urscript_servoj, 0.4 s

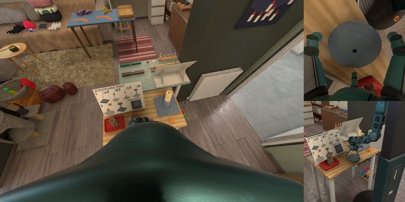R joints -25 -2 75 -42 -72 -85, 359 52 46, 0 0 -100, -54 84 0, 148, tips 0 -91 149, 80 46 148, -80 46 148. Torso joints 833. Base. Camera 96 -3 971, 50 -2 -87, -4 -100 0
servoj([-0.4332, -0.0268, 1.3050, -0.7300, -1.2609, -1.4877])
rq_move(0)
set_thumb([0.000, -0.091, 0.149])
set_index([0.080, 0.046, 0.148])
set_middle([-0.080, 0.046, 0.148])
set_torso([0.833])
set_base([0.000, 0.000, 0.0000])

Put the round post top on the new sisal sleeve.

servoj([-0.4353, -0.0057, 1.2197, -0.7456, -1.2136, -1.4401])
rq_move(3)
set_thumb([0.000, -0.081, 0.152])
set_index([0.067, 0.039, 0.154])
set_middle([-0.067, 0.039, 0.154])
